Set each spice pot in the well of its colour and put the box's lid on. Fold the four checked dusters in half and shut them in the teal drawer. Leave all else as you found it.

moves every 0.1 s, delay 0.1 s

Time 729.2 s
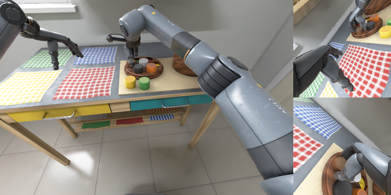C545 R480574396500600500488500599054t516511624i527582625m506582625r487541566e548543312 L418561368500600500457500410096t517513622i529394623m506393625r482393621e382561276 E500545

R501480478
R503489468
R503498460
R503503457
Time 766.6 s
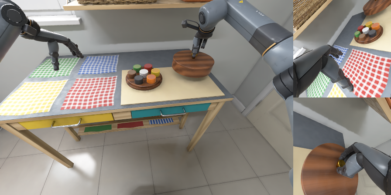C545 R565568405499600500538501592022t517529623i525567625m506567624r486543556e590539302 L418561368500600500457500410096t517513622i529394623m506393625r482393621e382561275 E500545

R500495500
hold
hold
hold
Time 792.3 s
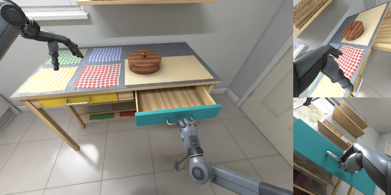C545 R543627334490541591495409541000t517543622i524553623m506549623r486543556e616591239 L418561368500600500457500410096t517513622i529394623m506393625r482393621e382561275 E500545

R501496492
R501496492
R501496492
R501496492
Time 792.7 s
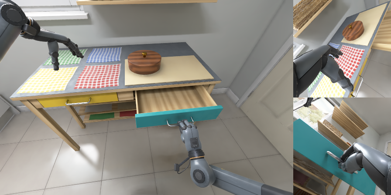C545 R543627332490541591495409541000t517543623i524552623m506549623r486543556e617591237 L418561368500600500457500410096t517513622i529394623m506393625r482393621e382561275 E500545

R501496492
R501496492
R501496492
R501496492
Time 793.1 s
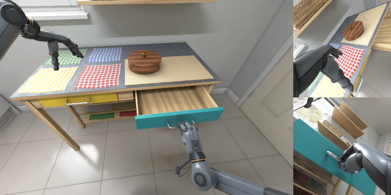C545 R543627329490541591495409541000t517543623i524552623m506549623r486543556e617590236 L418561368500600500457500410096t517513622i529394623m506393625r482393621e382561275 E500545

R501496492
R501496492
R501496492
R501496492
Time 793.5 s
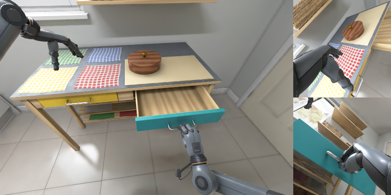C545 R543627327490541591495409541000t517543623i524552623m506549623r486543556e618589235 L418561368500600500457500410096t517513622i529394623m506393625r482393621e382561275 E500545

R501496492
R501496492
R501496492
R501496492
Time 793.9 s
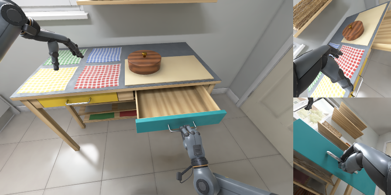C545 R544627324490541591495409541000t517543623i524552623m506549623r486543556e618588234 L418561368500600500457500410096t517513622i529394623m506393625r482393621e382561275 E500545

R501496492
R501496493
R500496493
R500496492
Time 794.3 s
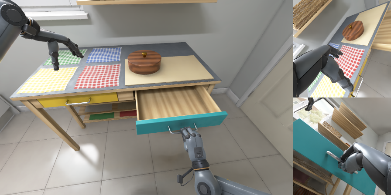C545 R544628322490541591495409541000t517543623i524552623m506549623r486543556e619587233 L418561368500600500457500410096t517513622i529394623m506393625r482393621e382561275 E500545

R501496491
R501496491
R500496492
R500496492
